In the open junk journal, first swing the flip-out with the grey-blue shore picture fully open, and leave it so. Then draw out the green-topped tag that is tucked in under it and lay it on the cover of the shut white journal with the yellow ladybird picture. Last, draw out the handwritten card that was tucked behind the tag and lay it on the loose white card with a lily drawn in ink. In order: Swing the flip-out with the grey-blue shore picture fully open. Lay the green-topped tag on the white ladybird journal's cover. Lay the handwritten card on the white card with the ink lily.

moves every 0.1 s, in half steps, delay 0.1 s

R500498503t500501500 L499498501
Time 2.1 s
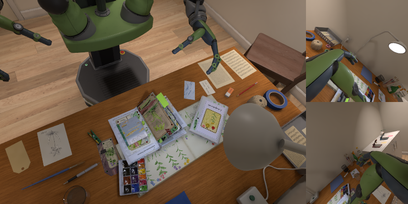C561 R429590325575553460456496410118t515472641i523610644m506610644e367530454 L546610352454535418411489545118t515527641i523390644m506390644e544532484

R510506502494492503500t500502501i500499500m500499500 L500502497500504492500
R525520501487480507500t500508503i500493501m500495500 L502510490504510477500
R541532497481468509500t500503501i500499500m500499500e439518434 L505518482506516465500
R550538498477462510500t500502501m500499500e439520420 L505522476506518459500
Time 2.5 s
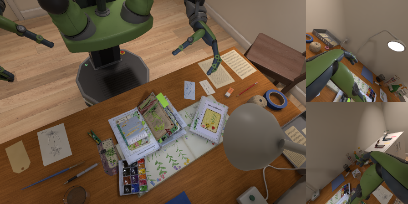C561 R431591325576554463461491408115t515477643i523606644m506608644e364531452 L546612351454539420412495548118t515527641i523390644m506390644e544532483

R554540499477460510500i500501500m500499500 L505522476507520458500
R555540501477460510500t500504501i500497500m500497500 L504522477507520458500
R555540501477460510500t500502500i500498500 L504520477507520458500
R554538499477460510500t500502500i500496500m500495500 L504522477507520458500
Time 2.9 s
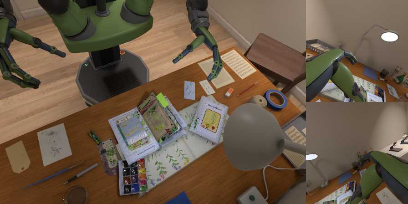C561 R440598325580555474484477404112t515479643i523606644m506606644e355534438 L547616347457553427419514557118t515527641i523390644m506390644e545534478

R555538501476460512500t500501500i500496500m500495500 L504522477506520456500
R555538501476460512500t500502500m500495500 L504522477506520456500
R555538501474460510500t500503500i500496500m500496500 L504522477506520456500
R555538501476460509500t500501500i500499500m500499500 L502522479507520458500
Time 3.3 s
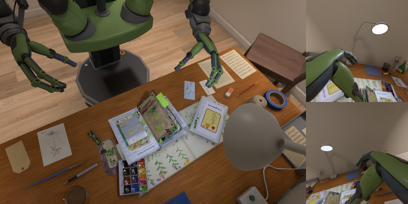C561 R450605325580557484508463407105t515481643i523602644m506601644e356534424 L548621343464566434432530567118t515527641i523390644m506390644e545535472

R555538501477460510500t500508502i500494500m500497500 L502522479507520458500
R555538501477460510500t500501500i500498500 L502522479507520458500
R555538501477460510500t500502501i500496500m500496500 L502522479506520459500
R555538501477460510500t499499501i500497500m500496500 L501522477506520459500
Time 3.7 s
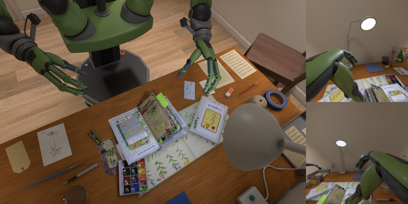C561 R459612325579561495532452418097t516486644i523598644m506597644e372530412 L549626340474576441450542576118t515527641i523390644m506390644e544536467

R555538501476460512500i500496500m500496500 L501522477506520456500
R555538501476460512500i500496500m500497500 L501524477506518456500
R555538501476460512500t500505499i500496500m500497500 L499524479506518456500
R557538502477460510500t500506501i500499500m500499500 L499524479507518458500
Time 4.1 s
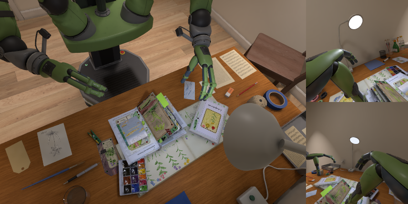C561 R468619325575566504553445435093t515485645i523593644m506593644e390530401 L550630336488583446470549582118t515527641i523390644m506390644e542538461

R557536502477462510500t500511503i500495500m500497500 L501524480507520458500
R557536502477462510500t500502498i500496500m500496500 L499524479507520458500
R555536501477462510500t500501497i500496500m500495500 L502520485506516465500
R558538501477460510500t500499496i500497500m500496500 L499512490
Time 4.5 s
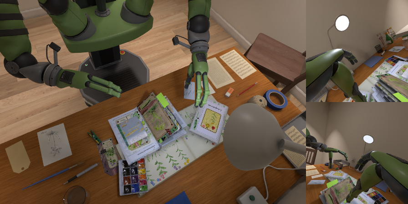C561 R477626325568572511569442457082t515492646i523588644m506589644e404534391 L551635332503586450492551586118t515527641i523390644m506390644e539539455

R558538501476460512500i500497500m500496500e578534458
R559538502476460512500t501502500i500497500
R557536502476460512500t500504501i500497500m500497500
R557536502477460510500t500505501i500497500m500497500
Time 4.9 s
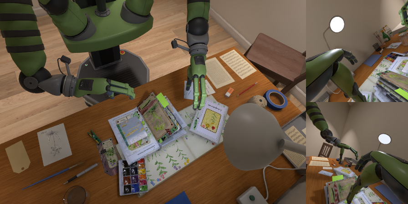C561 R487633325560579516580443483078t515492643i523585644m506585644e416539384 L551636331507586450498550587118t515527641i523390644m506390644e538540453

R557538502477460510500i500496500m500496500
R556542505477462510500t500504501
R556546508477464510500t500505501i500497500m500497500
R556554511478466509500
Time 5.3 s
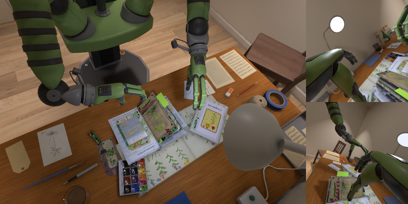C561 R496641325551584518585447509068t515498645i523581644m506581644e427545379 L551636331507586450498550587118t515527641i523390644m506390644e538540453

R556562516483474508500t500502500i500498499
R553570519t500505501i500495499m500497499
R553578525t500501500i501500500m501500500e556544484
R550586527t500501500i500501500m500501500e554548482
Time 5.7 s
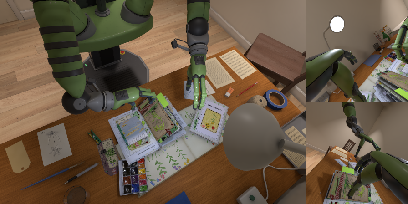C561 R505652328545588517584452525060t515502645i523577643m506578643e436552376 L551636331507586450498550587118t515527641i523390644m506390644e538540453

R539574524m500501500
R523544516
hold
hold
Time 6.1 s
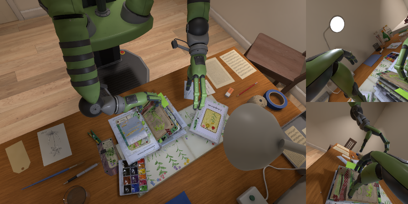C561 R511663331545588517584453525062t515502645i523579643m506579643e444558374 L551636331507586450498550587118t515527641i523390644m506390644e538540453

R499500501
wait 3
R499496501 L497498503
hold
L497496503
hold
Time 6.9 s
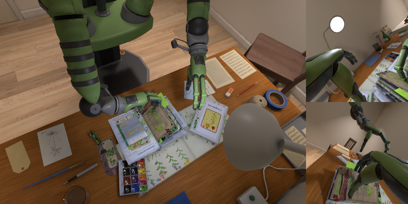C561 R511663331545588516584453525062t515502645i523579643m506579643e444558373 L551636331507586450498550587118t515527641i523390644m506390644e538540453

R500498503
L500498503
hold
Lt501500500i500499500
Lt518487504i501489497m500495500
Lt557452499i502475490m500477499
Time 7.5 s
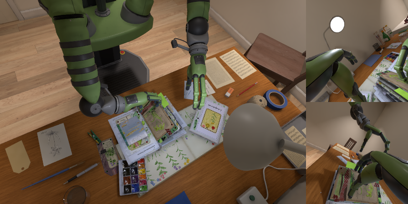C561 R511663331545588516584453525062t515502645i523579643m506579643e444558374 L551636331507586450498550587118t515527641i523390644m506390644e538540453

R499498501 L499498501t573412478i503463480m499463494
Lt548387453i503463475m498449480
Lt498397446m498466483
Lt475436464i501488489m499481487
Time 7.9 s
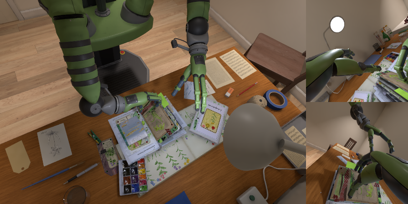C561 R511663331545588516584453525062t515502645i523579643m506579643e444558374 L551636331507586450498550587079t593445622i526352625m505350637e538540453

Lt479475487i500496496m500494494
Lt491499503i494514513m499510507
Lt493519513i488552532m499567524
Lt482536515i488590533m500621496
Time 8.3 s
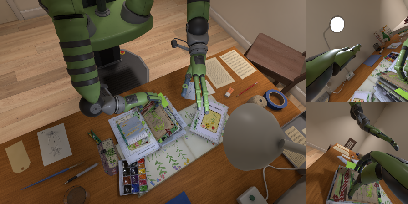C561 R511663331545588516584453525062t515502645i523579643m506579643e444558374 L551636331507586450498550587031t570384588i526343617m504333625e538540453

Lt467551507i494596515m503615452
Lt462550494i499560501m504565434
Lt471536491
Li500505498
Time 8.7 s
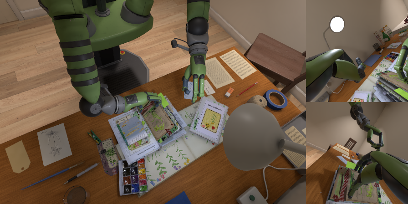C561 R511663331545588516584453525062t515502645i523579643m506579643e444558374 L551636331507586450498550587000t538433599i514446648m506464595e538540453

Lt495507497i500505498
R499502501 Lt498502498i500505498
R497516497 Li500504499
R499532493500502500500 Li500504499
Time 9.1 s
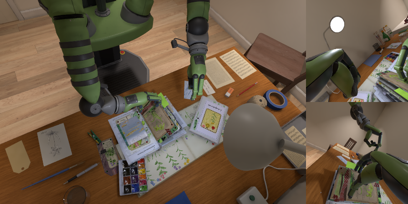C561 R511663331545588516584453525062t515502645i523579643m506579643e444558374 L551636331507586450498550587000t523452592i515454645m507466581e538540453

R499544487500504500500 Li501504499
R499544487
R499530493
hold
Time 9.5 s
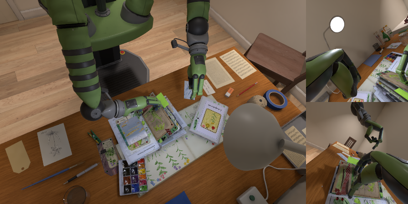C561 R511669329545588516585453524062t515502645i523579643m506579643e445562371 L551636331507586450498550587000t522452591i515458644m507466581e538540453

hold
hold
hold
R500502500
R500504500
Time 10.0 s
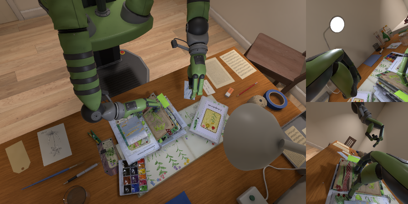C561 R511671329545588516585453524062t515502645i523579643m506579643e446564370 L551636331507586450498550587000t522452591i516459644m507466581e538540453

R500508500
R500508500
R500508500
R500508500
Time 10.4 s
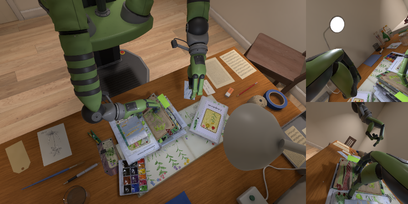C561 R511673329545588516585453524062t515502645i523579643m506579643e446565369 L551636331507586450498550587000t522452591i516459644m507466581e538540453

R499498501
hold
Rt500499500
R500498503
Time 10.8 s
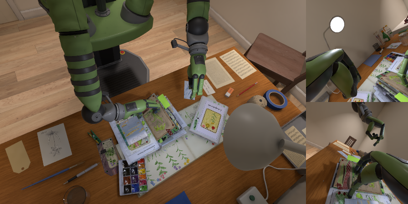C561 R511673328545588516585453524061t515503645i523579643m506579643e446565369 L551636331507586450498550587000t522452591i516459644m507466581e538540453

hold
Rt500499499
hold
R497498500500502497500
R496498498
R496494498499502501500t499497499
R497492500494502508500
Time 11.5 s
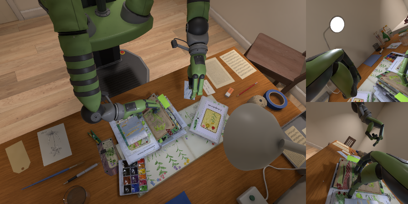C561 R511673328546588515585452523060t515504645i523579643m506579643e445565369 L551636331507586450498550587000t522452591i516459644m507466581e538540453

R498484504489502518500
R500478506486502524500t500499500
R500472506485502528500t500498500
R497468503482504528500
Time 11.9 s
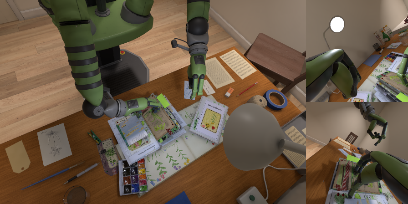C561 R510670328537592510589462525062t515503645i523579643m506579643e446561373 L551636331507586450498550587000t522452591i516459644m507466581e538540453

R493466501485504525500
R487464498488502519500
R482464495492502515500t500500499
R476464492t500501500
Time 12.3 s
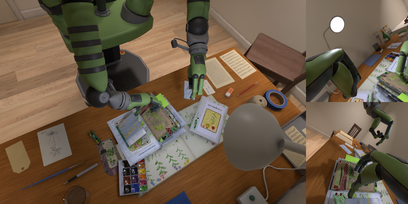C561 R508666328524597502594476526063t515501645i523579643m506579643e448554381 L551636331507586450498550587000t522452591i516459644m507466581e538540453

R468464489497500506500
R462468486
R458470482
R455474479
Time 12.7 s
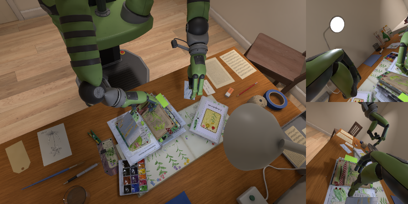C561 R503660325521598500594480526062t515502645i523579643m506579643e445550384 L551636331507586450498550587000t522452591i516459644m507466581e538540453

R454478477
R451482477501500499500
R450488476503500494500
R450490476504500493500e480508475
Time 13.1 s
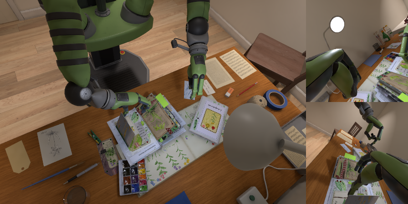C561 R495657321521598500594480526062t515502645i523579643m506579643e441549383 L551636331507586450498550587000t522452591i516459644m507466581e538540453

R450494473506500489500e479514468
R450496473508498488500
R450500473508498485500
R451502474508498485500
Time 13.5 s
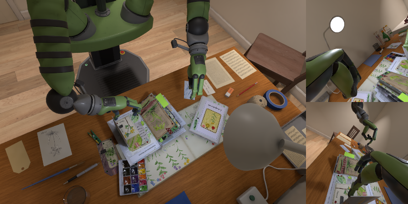C561 R487656317527596504593473525062t515502645i523579643m506579643e437550378 L551636331507586450498550587000t522452591i516459644m507466581e538540453

R465502483
hold
hold
hold
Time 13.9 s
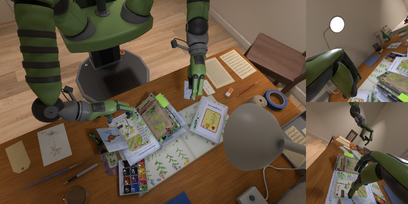C561 R482656314533594507591467525062t515502645i523579643m506579643e433553373 L551636331507586450498550587000t522452591i516459644m507466581e538540453

hold
Rt503501500i500503501
Rt531518500i501518501m500510503
Rt560548488i503545495m500541504
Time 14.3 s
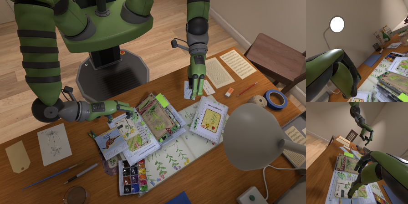C561 R482656314532594507591467525062t517503645i523581644m506579643e433553373 L551636331507586450498550587000t522452591i516459644m507466581e538540453

Rt563578466i503567478m499565497
Rt529591447i503562468m498578474
Rt493573452m498553472
Rt477543471i501514487m499525480
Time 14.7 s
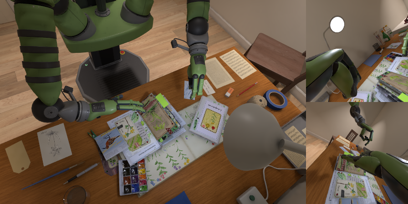C561 R482656314532594507591467525048t587593604i527654620m505658633e433553373 L551636331507586450498550587000t522452591i516459644m507466581e538540453

Rt484516490i499502499m500505495
Rt495497504i493481517m499482514
Rt495478514i488438536m499421527
Rt485460515i490401531m501374492
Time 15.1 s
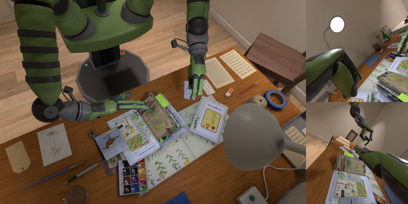C561 R482656314532594507591467525023t566617589i523650624m504660631e433553373 L551636331507586450498550587000t522452591i516459644m507466581e538540453

Rt469447506i495411514m503389447
Rt462448494i499445498m501442439
Rt474467492i499482496m500489465
Rt486484493i500495498m501499493
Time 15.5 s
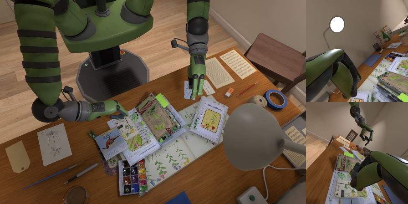C561 R482656314532594507591467525000t531559596i515551647m506534590e433553373 L551636331507586450498550587000t522452591i516459644m507466581e538540453

Rt495494497i500495498m501499497
R502500496499506499500m501499497 L489502497
R508508485499520496500 L461514484500498500500
R514514474497534491500i500497499m500500497 L432524471
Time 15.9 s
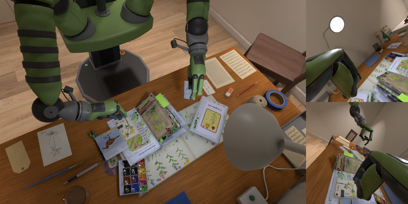C561 R482656314533594506591467524000t522548591i515545645m507534584e433553373 L550636331507586450498550587000t522452591i516459644m507466581e537540453

R517520465498542489500i500497499m500500497 L412532461500498500500
R518520461498546489500 L410534459500496500500
R520520463498548489500 L411536460
R520520463496548490500 L415538462499496499500
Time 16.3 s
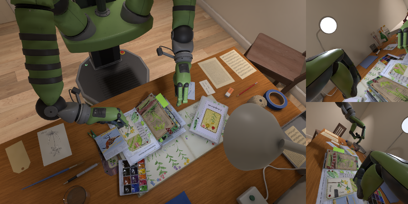C561 R486660307539592497592461502000t522548591i515542644m507534581e432553372 L537642325507587451496550587000t522452591i516459644m507466581e528541445

R520522463496548490500e513506499 L421542465
R520522463496548490500e518510499 L430548466
R523522463495548488500e524512499 L437552468
R522522465495548488500e527514500 L446556471
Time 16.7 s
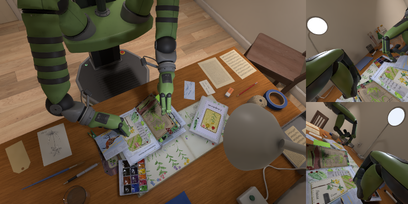C561 R489663300542590484587456478000t522548591i515542644m507534581e433553372 L524649318508586450495550586000t522452591i516459644m507466581e517545435

R521524470495546488500 L453560473
R518526472496540490500 L458562476
R515528475497526494500 L463566477
R515530478 L470558479
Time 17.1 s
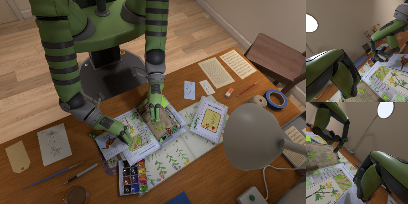C561 R493668293542586472576450458000t522548591i515542644m507534581e437556372 L516660313508586450495550586000t522452591i516459644m507466581e510552427

R512532481 L481538488
R510528488
R506518495
hold
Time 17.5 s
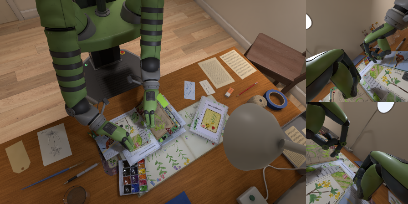C561 R494673290541586470574450456000t522548591i515542644m507534581e441561370 L513666311508586450495550586000t522452591i516459644m507466581e506558421

R500500500 L500498503
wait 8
R500502503
R501504501
R501506501 L501498501
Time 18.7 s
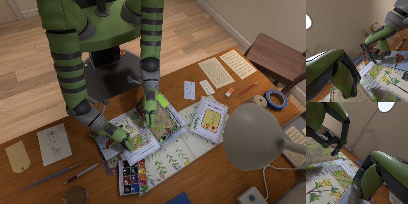C561 R495674290541586470574449456000t522548591i515542644m507534581e441562369 L512666311508586450495550586000t522452591i516459644m507466581e506558421

R501506501
R501506501
R500498503
hold
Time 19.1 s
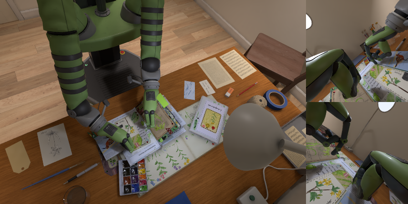C561 R495675289541586470574449456000t522548591i515542644m507534581e442562368 L513666311508586450495550586000t522452591i516459644m507466581e506558421

hold
hold
Ri500499500
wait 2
R503498503499502501500
R507498504
R510498507
